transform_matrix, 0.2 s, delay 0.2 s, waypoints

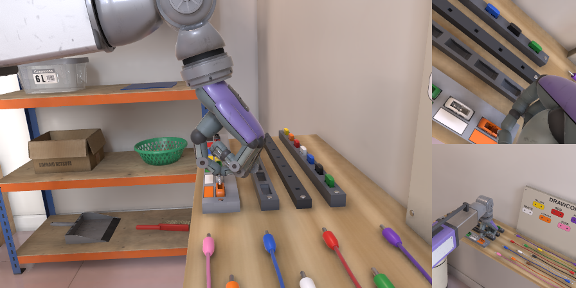R 640 181 37, -38 -8 -92, 91 13 -39, 0, tips 18 41 104, 20 53 102, 6 33 76, -8 29 69, -18 31 62. Base. Camera 740 -242 212, -22 94 -28, 98 21 -5
matrix: -0.153 0.911 -0.382 0.640 0.988 0.132 -0.080 0.181 -0.023 -0.390 -0.921 0.037; gripper: 0.000; thumb: 0.018 0.041 0.104; index: 0.020 0.053 0.102; middle: 0.006 0.033 0.076; ring: -0.008 0.029 0.069; little: -0.018 0.031 0.062
base: 0.000 0.000 0.000

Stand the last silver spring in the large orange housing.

matrix: -0.147 0.912 -0.382 0.641 0.989 0.125 -0.082 0.180 -0.027 -0.390 -0.920 0.031; thumb: 0.018 0.043 0.103; index: 0.020 0.051 0.101; middle: 0.006 0.033 0.077; little: -0.017 0.031 0.062
